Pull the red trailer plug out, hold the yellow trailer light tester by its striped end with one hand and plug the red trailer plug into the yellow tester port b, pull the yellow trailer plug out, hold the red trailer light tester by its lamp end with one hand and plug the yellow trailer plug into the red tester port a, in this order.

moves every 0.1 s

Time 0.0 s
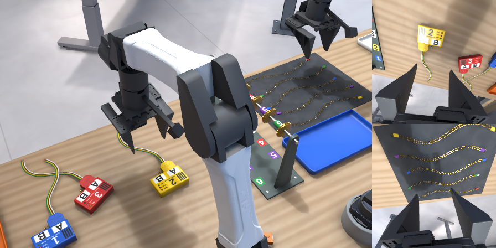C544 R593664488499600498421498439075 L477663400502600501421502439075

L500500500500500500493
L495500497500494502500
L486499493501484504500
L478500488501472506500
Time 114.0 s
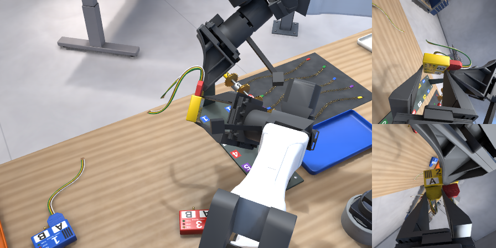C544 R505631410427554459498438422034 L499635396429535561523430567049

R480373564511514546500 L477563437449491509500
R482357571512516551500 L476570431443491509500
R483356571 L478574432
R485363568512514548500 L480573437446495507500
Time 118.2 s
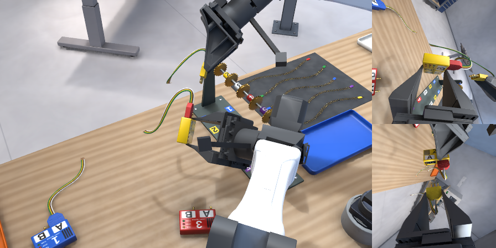C544 R508624417426554460493434425034 L495646390432549555515436575049

R500479511470521497500 L490530509491496456500
R499474513470521499500 L494534510491498452500
R499469511474519502500 L498536511490500449500
R499468507478515504500 L501536512490502447500
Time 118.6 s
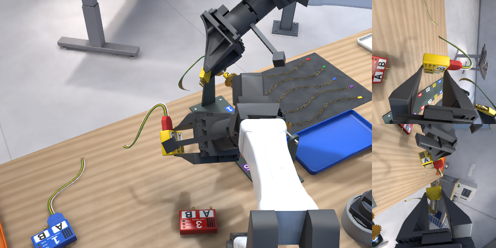C544 R508627421424552462472420447034 L487653391450575543483443580049

R500469503484510506500 L505533513491503446500
L508531514493503445500
L510529513495501443500
L510527512497498443500
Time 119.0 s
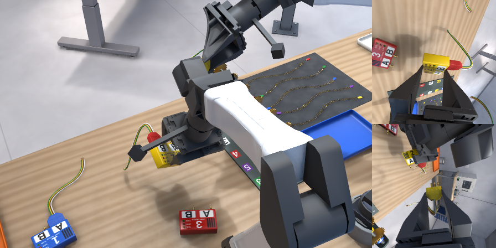C544 R507625421420548463468415459034 L483663393488594532455466583049

L511523511498496443500
L512519509500495444500
L512514508501494448500
L512513506502493453500
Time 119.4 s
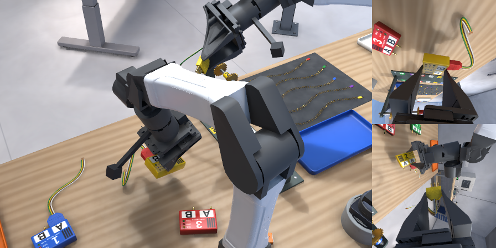C544 R507624421420547463468414460034 L482671395531591528438497578049

L516523502503495465500
L518536500
L517539499505500487500
L514539500
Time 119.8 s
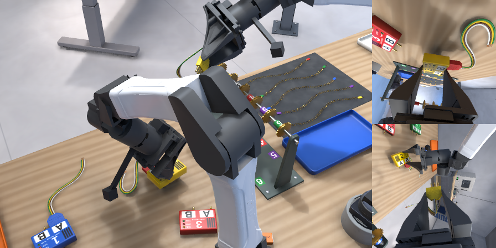C544 R507624421420547463468414460034 L486679393554579529435517574049

L506534505
L499526509
L496521510
L496518509
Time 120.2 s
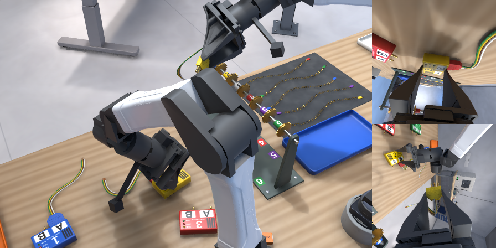C544 R507624421420547463468414460034 L488686392557577530436518575049

L496516507
L497516505
L497516505
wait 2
L499518505501500501500
L501519505500500501500
L502519505
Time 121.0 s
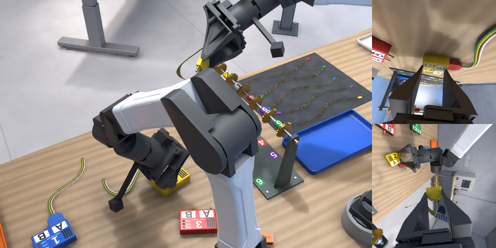C544 R507624421420547463468414460034 L488686393557576531436517575049

hold
hold
L499510502500501502519
L497502499
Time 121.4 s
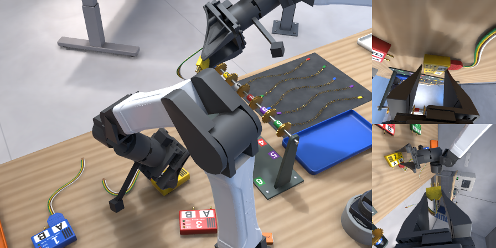C544 R507624421420547463468414460034 L489686393557576532436517575064

L496500498
L496498498
L495491498500502503500
L495483500501502504500
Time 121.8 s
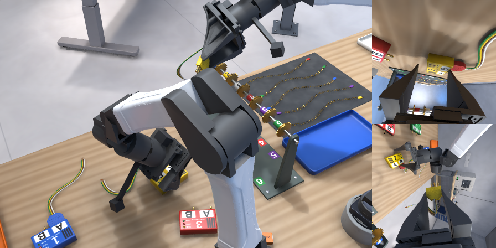C544 R507624421420547463468414460034 L489686393557576531436517574068

L494474500
L494468499500500504500
L495472491494490503500
L496480482487479501500
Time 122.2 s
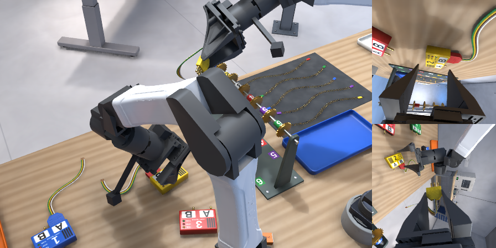C544 R507624421420547463468414460034 L488681394555577532435516574068

L499487474479467498500
L501490471475459496500
L504491470472455494500
L505491472471453494500
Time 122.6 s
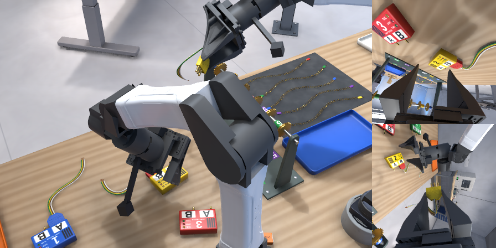C544 R507624421420547463468414460034 L488678387548581533416531545068

L504491475471452494500
L504493476471451495500
L504495476471450495500
L505496476471450495500
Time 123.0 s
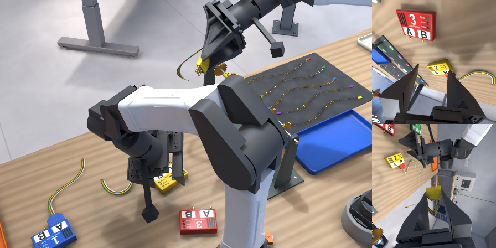C544 R507624421420547463468414460034 L490676381541586530410543499068

L509496474469451493500
L513496472467451492500
L514500471465452490500
L516504471463452489500
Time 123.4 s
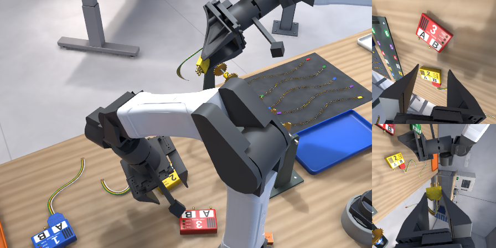C544 R507624421420547463468414460034 L493675376537590523424544452068

L515506472463453489500
L515508474463453490500
L514509475463454490500
L514510476463454489500
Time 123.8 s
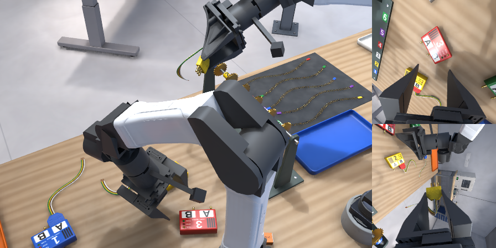C544 R507624421420547463468414460034 L495677370537592513454530417068

L513511477464456489500
L513511478466458490500
L512511481469463491500
L511509483473469492500
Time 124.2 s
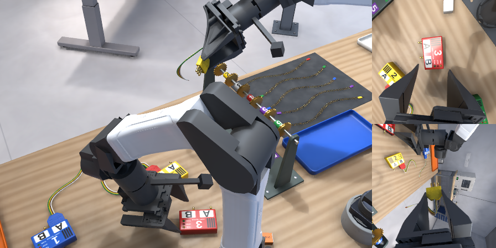C544 R507624421420547463468414460034 L497679366541591504489509401068

L509507487479477493500
hold
hold
hold
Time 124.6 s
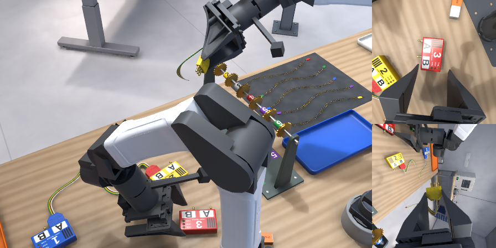C544 R507624421420547463468414460034 L498680365543590501503499400068

hold
L505500501494496494500
L505500508494495492500
L507502512492492489500
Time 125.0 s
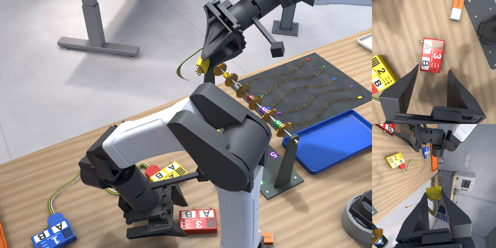C544 R507624421420547463468414460034 L498681366545589499505497400068

L507505513491490489500
L508511512492490490500
L509517508493491492500
L508519506
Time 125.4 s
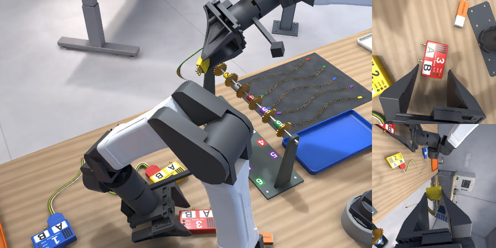C544 R507624421420547463468414460034 L500684367553584495511487401068

L507519505
L505516504499496498500
hold
hold
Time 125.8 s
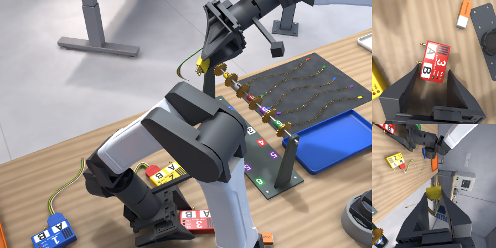C544 R507624421420547463468414460034 L501687367554584494513485402068

hold
hold
hold
R505491483495497502500 L503506504504502499460
R505501467490495500500 L503506504507505499460
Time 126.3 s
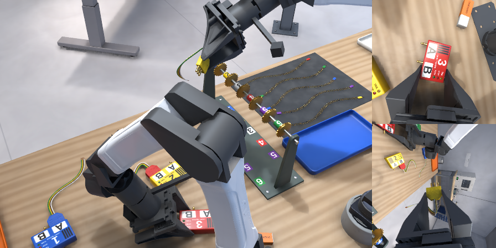C544 R507624421420547463468414461034 L501687368554584495513486402050

R507514452485493496500 L503506503507506499460
R509522445482493494500 L503504503507506499490
R510518446482493494500 L501495505506504500490
R509509456484495497500 L498485507506503501490
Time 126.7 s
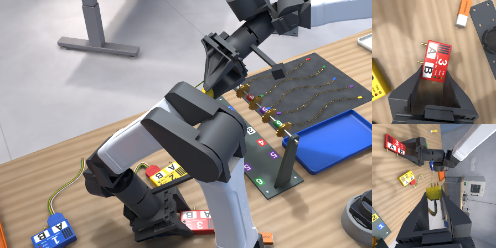C544 R509635409427550453460413470034 L501687367555584496510488401050

R506494472488497501500 L497477508
R502484484 L496469509506502503500
L494467510507503514500
L493467510509504525500
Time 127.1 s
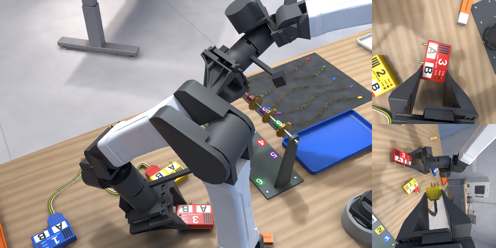C544 R510639404429548449457413477034 L499683369548587498509494401050

L491462514513505535500
L486456518516505542500
L478449524519505547500
L472441530522504549500
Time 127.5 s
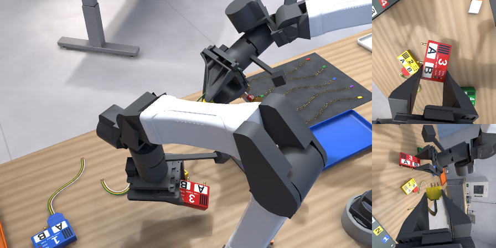C544 R509638404429548449458412477034 L497670374513598513499513401050

L469434534523503550500
L467427537525502550500
L468424537525500548500
L471426534524499545500
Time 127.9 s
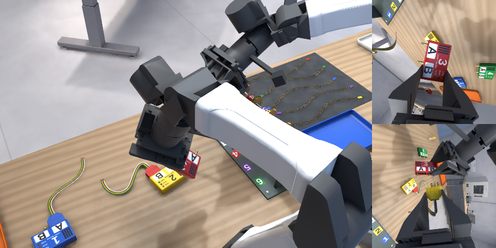C544 R509638404429548449458412477034 L492652383474590535482531407050

L473433530521497538500
L475441525518496532500
L478454519514495523500
hold
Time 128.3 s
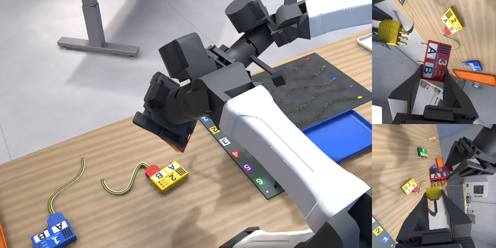C544 R509638404429548448458412477034 L488641388453575546472537411050

L485474509509495511500
hold
hold
hold
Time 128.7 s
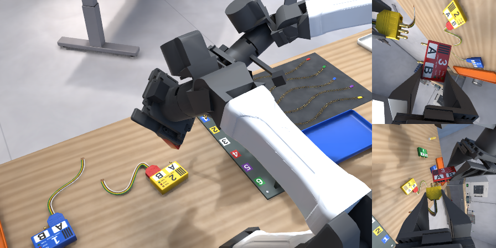C544 R509638404429548448458412477034 L487640389450574546473537411050

hold
hold
R488491495502502506500
R473499495505505508500
